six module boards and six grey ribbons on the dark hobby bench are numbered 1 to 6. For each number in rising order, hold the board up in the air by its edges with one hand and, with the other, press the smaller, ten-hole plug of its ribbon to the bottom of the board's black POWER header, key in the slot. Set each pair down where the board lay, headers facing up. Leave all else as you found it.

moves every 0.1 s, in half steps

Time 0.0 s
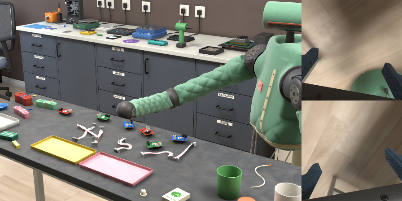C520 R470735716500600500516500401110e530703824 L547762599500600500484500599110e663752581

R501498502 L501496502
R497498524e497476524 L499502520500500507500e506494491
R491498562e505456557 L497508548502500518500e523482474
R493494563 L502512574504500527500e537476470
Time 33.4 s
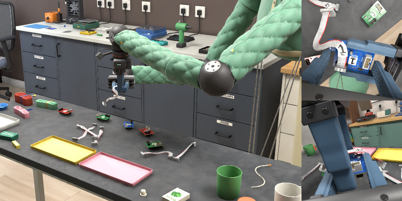C520 R466641675498500400400500502039e575654796 L467642679499600500502500600072e553601587

L503498501500500500460
L502498499500500500460
L502496499500500500460
hold
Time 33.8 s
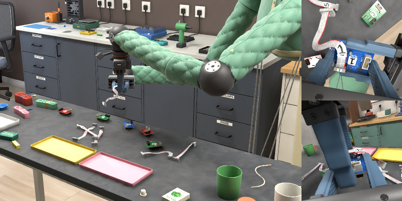C520 R466641675498500400400500502039e575654796 L467642679499600500502500600059e553602587

L502496499500500500490
L503496501500500500490
L503496501500500500490
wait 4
R503498501500500500517
hold
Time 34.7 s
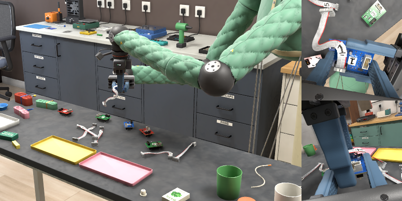C520 R466641675498500400400500502039e575654796 L467642679499600500502500600059e553602587

hold
hold
hold
hold
L502496492
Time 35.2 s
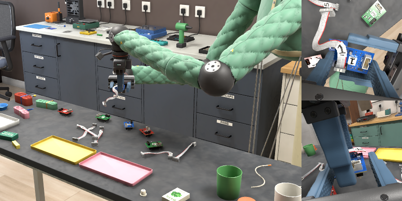C520 R466642675498500400400500502056e575654796 L467642679499600500502500600059e553601587

L501494470
R502496499 L501490446
L503486427
L513488423500508500500e523482453
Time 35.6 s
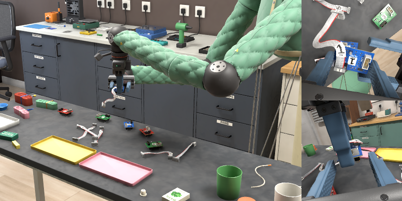C520 R466642675498500400400500502056e575654796 L467640669499600500502500600059e557600580

L538498435498530501500
L565506450497552499500
L587512464499566498500
L594514471499572498500
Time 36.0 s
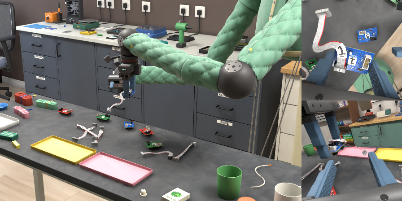C520 R466642675498500400400500502056e575654796 L480642657499600500536501593059e567597565

L599516471496576498500
L597514472496576498500
L597516472498578497500e547476446
L597516472498576497500e549474447
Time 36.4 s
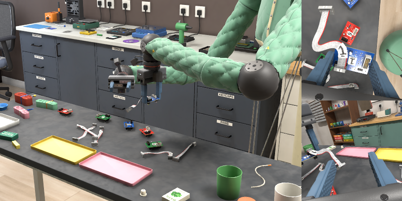C520 R466642675498500400400500502056e575654796 L501646650499600498582502557059e579592552

L597514472498578497500e551478450
L591518474498570497500e550482456
L571532473499552498500e544486465
L548546472499534498500
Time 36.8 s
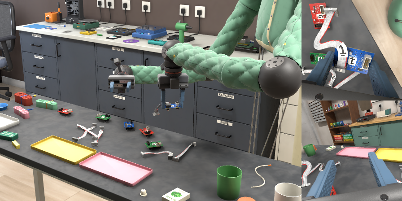C520 R466641675498500400400500502056e575654796 L520651644499600497600501510059e591587541

L528558474
L515566475500504500500
L512568475
L512564475
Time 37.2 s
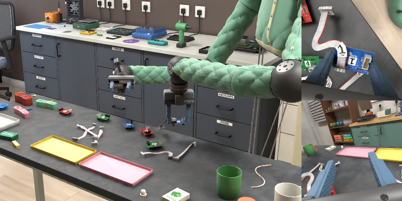C520 R466642675498500400400500502056e575654795 L524666637500600497600500502059e598590539

L508554480
L507548485
L506540491
L504530495
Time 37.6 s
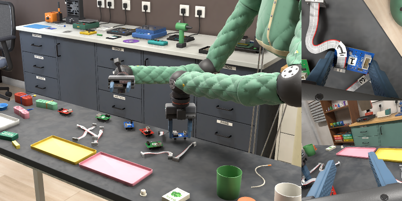C520 R466642675498500400400500502056e575654796 L526677634499600498600501503059e601593538

L502512499
L503500501500500500513
hold
hold
hold
